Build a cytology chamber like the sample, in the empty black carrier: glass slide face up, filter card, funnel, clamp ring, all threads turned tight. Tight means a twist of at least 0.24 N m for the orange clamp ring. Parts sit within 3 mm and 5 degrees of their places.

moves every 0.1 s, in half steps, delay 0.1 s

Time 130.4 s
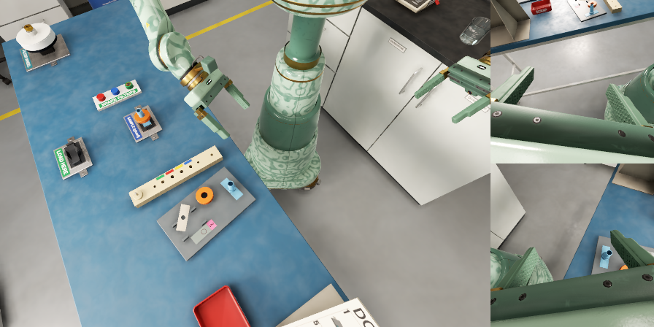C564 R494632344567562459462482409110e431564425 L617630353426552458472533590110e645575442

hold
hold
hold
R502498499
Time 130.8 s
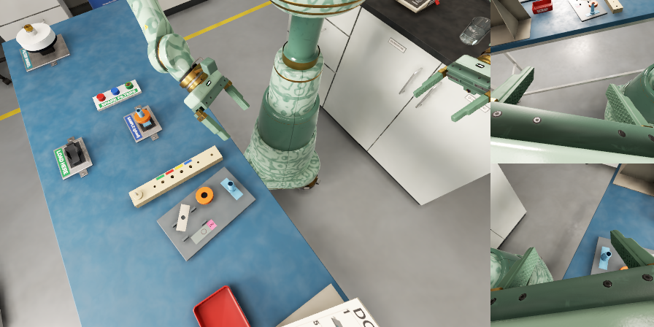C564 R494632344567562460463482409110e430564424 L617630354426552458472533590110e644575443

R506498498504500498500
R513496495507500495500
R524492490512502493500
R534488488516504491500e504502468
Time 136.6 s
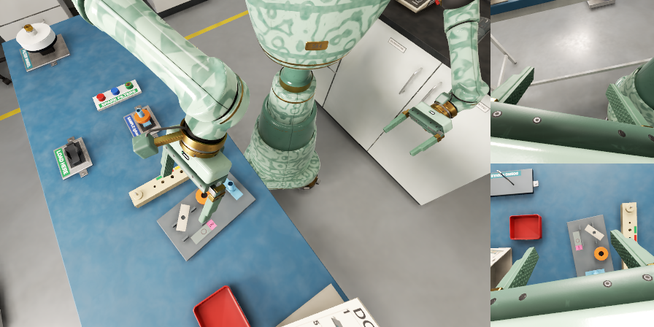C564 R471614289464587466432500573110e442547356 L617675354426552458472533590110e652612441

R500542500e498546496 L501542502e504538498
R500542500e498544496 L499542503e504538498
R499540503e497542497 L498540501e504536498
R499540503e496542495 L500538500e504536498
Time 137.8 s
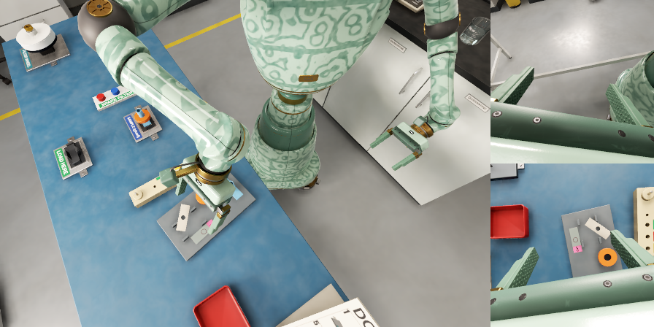C564 R471641289464587466432500573110e439575354 L617701354426552458472533590110e655636440

R498542501e495546493 L500540500e506536498
R498542501e495546493 L498542501e503538497
R501540502e495544493 L500540500e503536497
R501540502e497544493 L500540500e503536497
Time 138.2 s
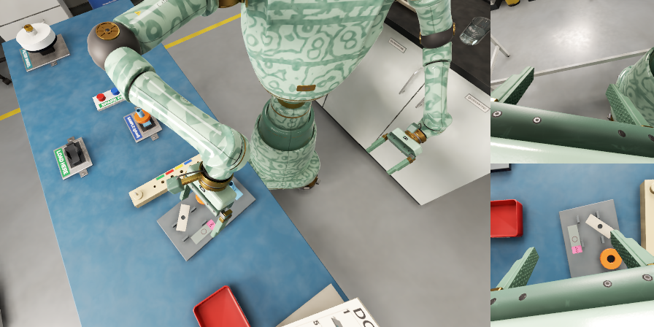C564 R471651289464587466432500573110e437587352 L617711354426552458472533590110e656646439

R500538500e495544493 L500538500e506534498
R500540500e494546492 L501542502e505536496
R500542500e494548492 L501542502e505536496
R498540501e494548492 L500542500e505536496
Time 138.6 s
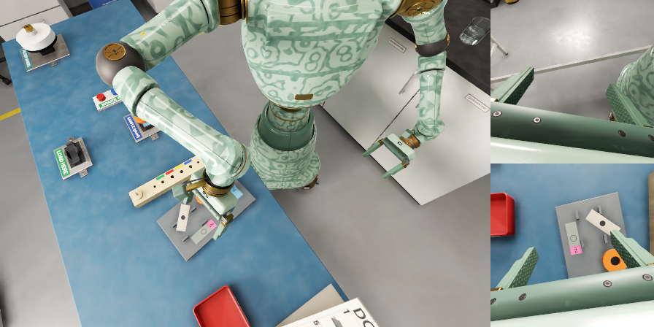C564 R471660289464587466432500573110e436597351 L618720354426552458472533590110e657653438

R498538501e492546492 L498538501e507534497
R501532502e492542492 L498530501e508530499
R501526502e495538493 L500526500e508524499
R500516500e496528495 L502518499e507516497
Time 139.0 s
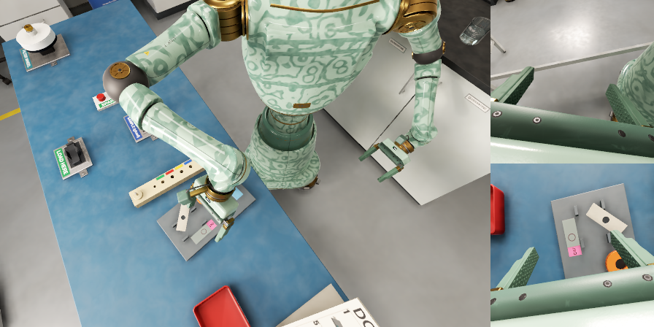C564 R471667289464587466432500573110e435605349 L617727354426552458472533590110e658659438

R500510500e498520496 L500512500e506510498
R499506503 Le503504497
hold
L501502502
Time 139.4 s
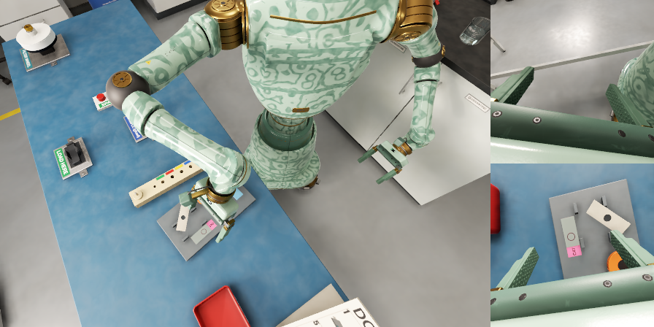C564 R471669289464587466432500573110e434609349 L617730353426552458471533590110e660661437

hold
hold
R500498500500502500460
R498490494500500500460
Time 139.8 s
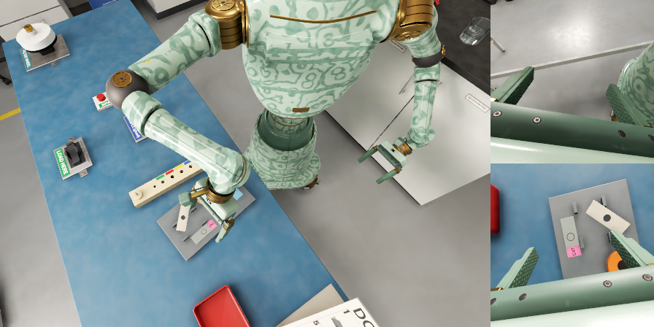C564 R471669289463587466432500573110e434609349 L617730354426552458471533590110e660661437

R492484486500500500460
R488484481500500500460
R488490481498500501460
R493494488498500501468
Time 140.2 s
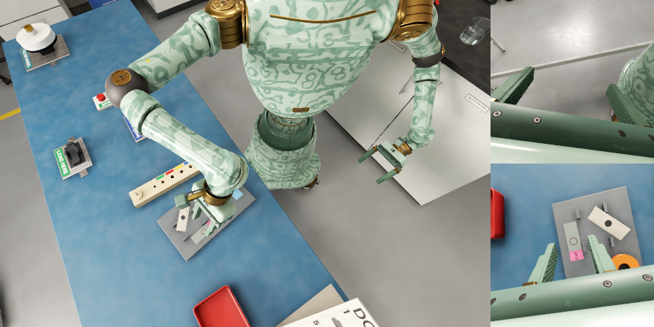C564 R469667286463587466432500573032e434608349 L617730354426552458471533590110e660661437

R497498497500500500500
hold
hold
R497522499
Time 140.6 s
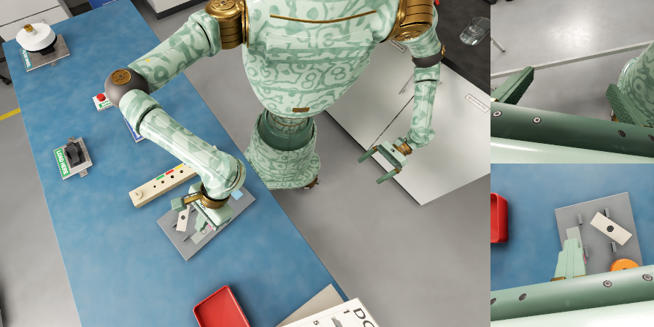C564 R468666285463587466432500573000e434608349 L617730354426552458471533590110e660661437

R497544497
R496548495
R494540496
R497532499
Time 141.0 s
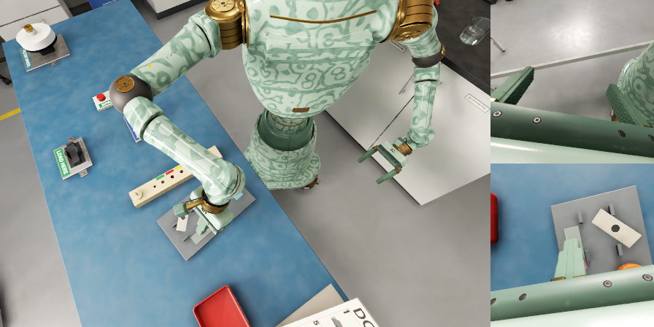C564 R467674284463587466432500573000e434611348 L617730354426552458471533590110e660661437

R498522501
R498512501
hold
hold
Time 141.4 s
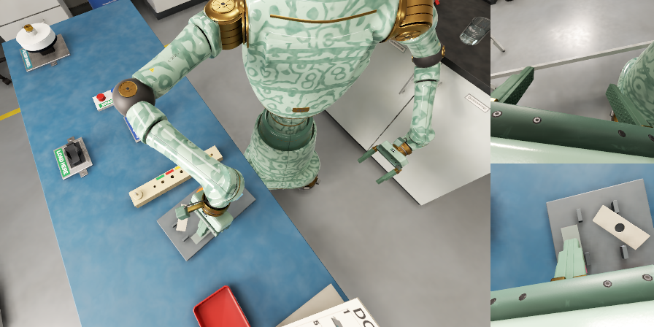C564 R467679284463587466432500573000e435614348 L617730354426552458472533590110e660661437

hold
R500504500e503496497
R499510498
R500506494
R493506488
R477506471502498499500
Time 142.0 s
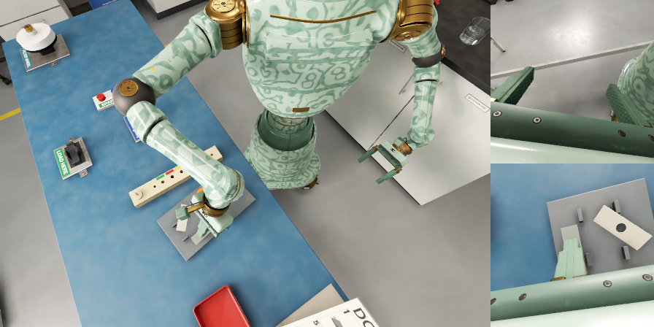C564 R467679283463586466432500573000e435614348 L618730354426552458471533590110e660661437

R463508459
R455508454500500500500
R455508456
R465508467
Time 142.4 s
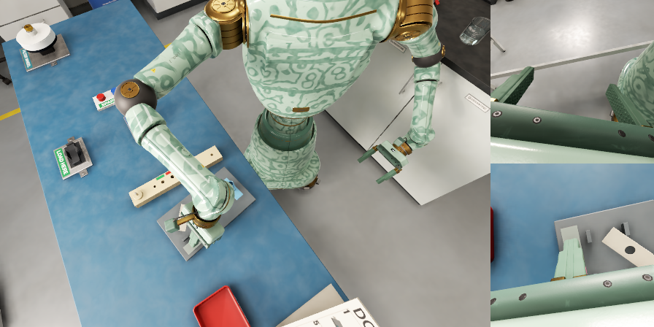C564 R460679274464587466432500573000e436615347 L618730354426552458471533590110e660661437

R478506479
R487496490
R494482496500500500527
R493458494495500504500
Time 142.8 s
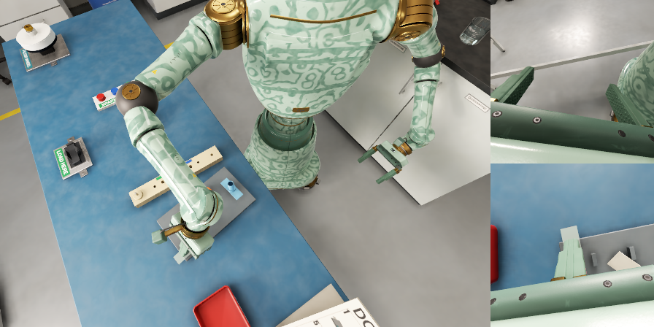C564 R456679270464587466432500573000e436615347 L617731354426552458471533590110e660661437

R490444491492500508517
R486448486492500508500
R483456485492500508500
R490474491
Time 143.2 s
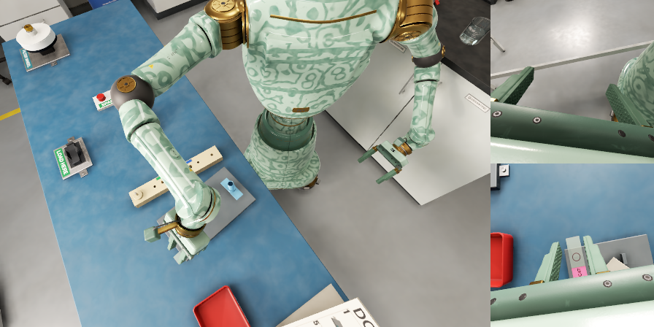C564 R453668268460583462432500573034e435610348 L618730354426552458472533590110e660661437

R497490497499500503500
hold
hold
R499526498
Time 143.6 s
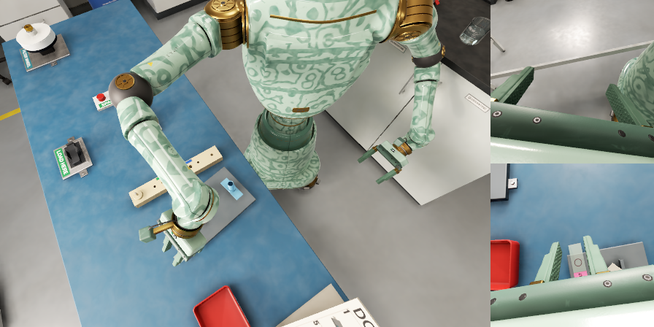C564 R452666267458582461432500573034e436609347 L618730354426552458471533590110e660661437

R496550495
R495556493500498500500
R498546494
R498534496
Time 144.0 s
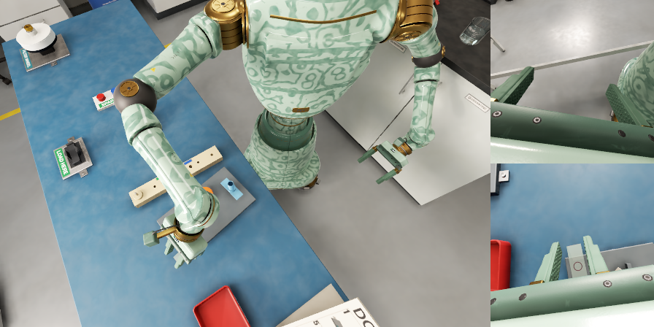C564 R451674266458582461431500573034e437614347 L617730354426552458471533590110e660661437

R497524499
R500514500
hold
hold
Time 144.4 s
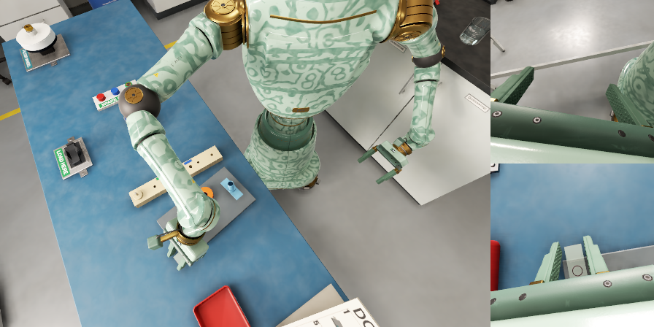C564 R451680265458582461431500572034e438617346 L617730354426552458472533590110e660661437

R501498502500500500488
hold
R498498501
hold
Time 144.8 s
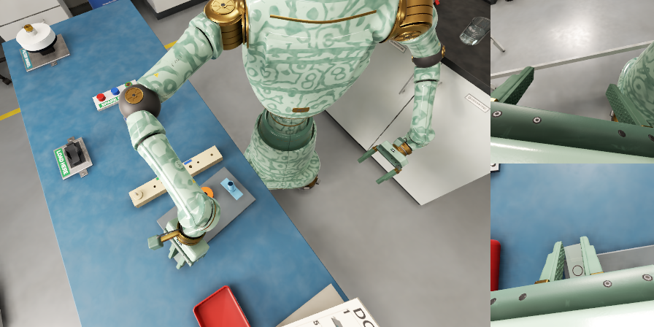C564 R451680265458582461431500572025e438617346 L617730354426552458472533590110e660661437

hold
hold
R498476501
R493450505500498500500
R475434523500494500500
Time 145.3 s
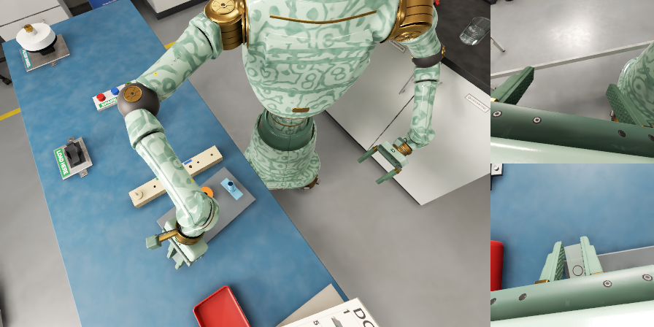C564 R451676265458582460431500572026e437616346 L617730354426552458471533590110e660661437

R452434542501490502500
R434444556503480503500
R427458563503472503500
R424470567503466503500
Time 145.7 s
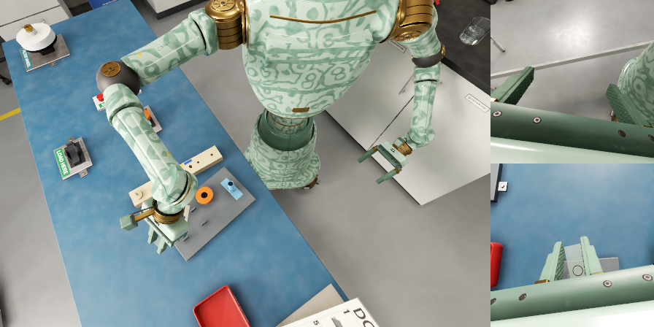C564 R440664275462582457423498564026e426609357 L617730354426552458471533590110e660661437

R427478563504464505500
R430484562505464507500
R430488562502464506500
R430490562502462506500
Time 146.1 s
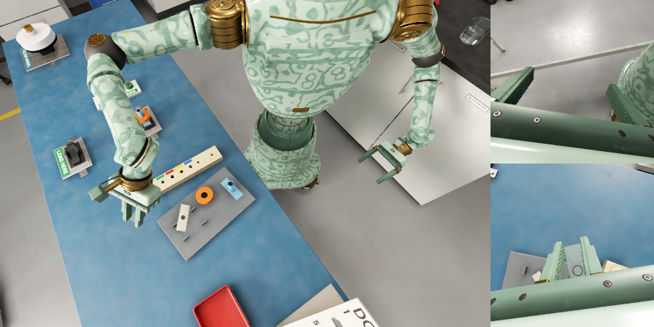C564 R425659289472582450409493540026e413608379 L618730354426552458471533590110e660661437

R430492562502462506500
R429494562502462506500
R429496564500462506500
R429498564500462506500e497512586
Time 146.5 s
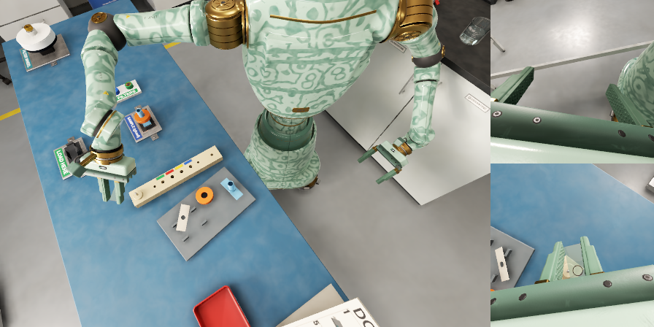C564 R408658304485581444401488509026e407610407 L617730354426552458471533590110e660661437

R429500562500462506500e502514573
R430504562499462507500e507510562
R431506563499462507500e507508553
R432508565499462507500e508512544
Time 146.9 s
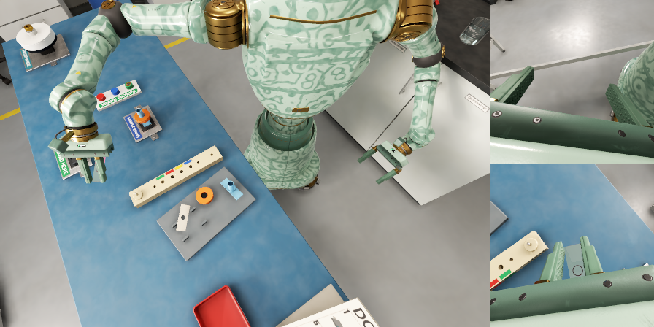C564 R394659317496581441402484485026e408612418 L617730354426552458472533590110e660661437

R431510563499462507500
R428514567498464505500
R425518568498466505500
R427524565498474505500
